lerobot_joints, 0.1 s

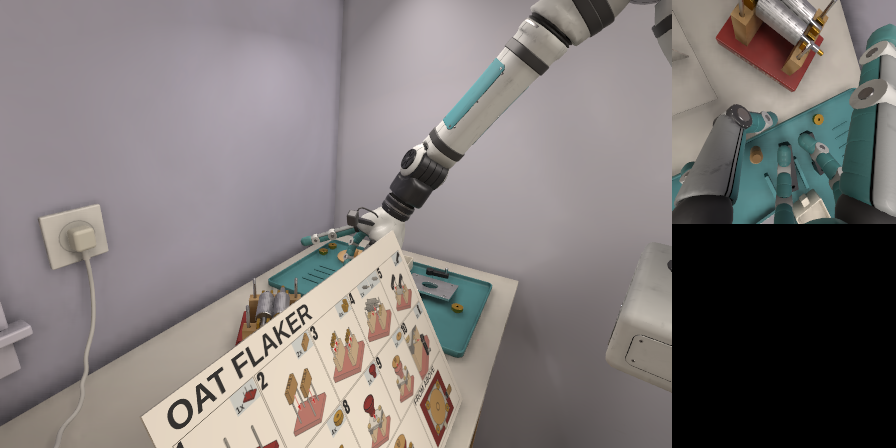R joints -14 26 119 55 17 26, 589 192 896, 34 33 -88, 48 -87 -14, 37, tips 0 -26 147, 113 -37 129, 16 21 146, -15 22 147, -113 -36 129. Torso joints 661. Base. Camera 166 722 1259, 62 -70 -36, -73 -68 4
{"j1.pos": -13.7, "j2.pos": 26.2, "j3.pos": 118.7, "j4.pos": 54.9, "j5.pos": 17.1, "j6.pos": 26.0, "grip.pos": 23, "thumb_x.pos": 0.0, "thumb_y.pos": -26.3, "thumb_z.pos": 146.6, "index_x.pos": 112.7, "index_y.pos": -37.0, "index_z.pos": 129.2, "middle_x.pos": 15.8, "middle_y.pos": 21.3, "middle_z.pos": 146.5, "ring_x.pos": -15.4, "ring_y.pos": 21.6, "ring_z.pos": 146.6, "little_x.pos": -113.2, "little_y.pos": -36.5, "little_z.pos": 128.9, "t1.pos": 660.8, "forward.pos": 0.0, "left.pos": 0.0, "turn_left.pos": 0.0}

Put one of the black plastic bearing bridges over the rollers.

{"j1.pos": -12.8, "j2.pos": 27.3, "j3.pos": 115.4, "j4.pos": 34.6, "j5.pos": 20.9, "j6.pos": 33.3, "grip.pos": 24, "thumb_x.pos": 0.0, "thumb_y.pos": -26.7, "thumb_z.pos": 147.1, "index_x.pos": 112.7, "index_y.pos": -37.0, "index_z.pos": 129.4, "middle_x.pos": 15.9, "middle_y.pos": 21.6, "middle_z.pos": 147.1, "ring_x.pos": -15.7, "ring_y.pos": 21.8, "ring_z.pos": 146.7, "little_x.pos": -113.2, "little_y.pos": -36.4, "little_z.pos": 129.1, "t1.pos": 660.8, "forward.pos": 0.1, "left.pos": 0.0, "turn_left.pos": 0.0}
